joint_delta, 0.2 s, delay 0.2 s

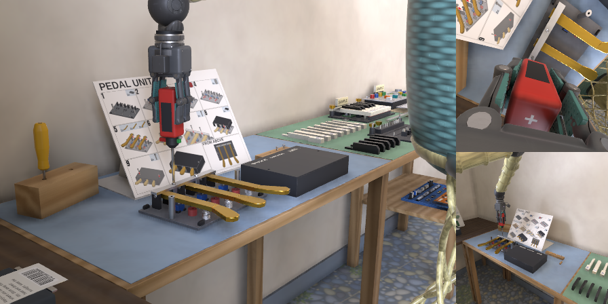R joints 112 16 49 99 -71 -54 -38, 723 16 212, 0 0 -100, -96 -28 0, 42. Torso joints 803. Camera -124 826 432, 62 -74 -26, -76 -65 0

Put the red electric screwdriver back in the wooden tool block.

R507503503505504496481490
